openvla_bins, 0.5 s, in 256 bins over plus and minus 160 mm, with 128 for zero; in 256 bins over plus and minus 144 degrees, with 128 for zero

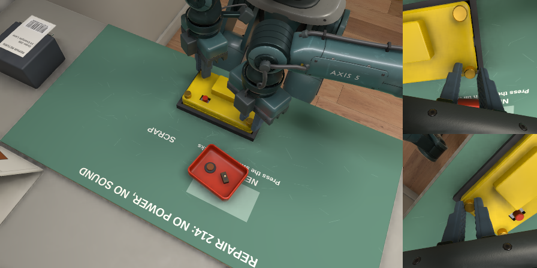R 5 -147 717, 0 48 88, 49 76 -42, 14. L 101 -29 652, 0 48 88, 65 67 -36, 23. Base. Camera 617, 0 -48 -88

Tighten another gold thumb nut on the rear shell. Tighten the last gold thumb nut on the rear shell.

128 127 126 128 128 128 56 128 127 126 128 128 128 54 128 128 128
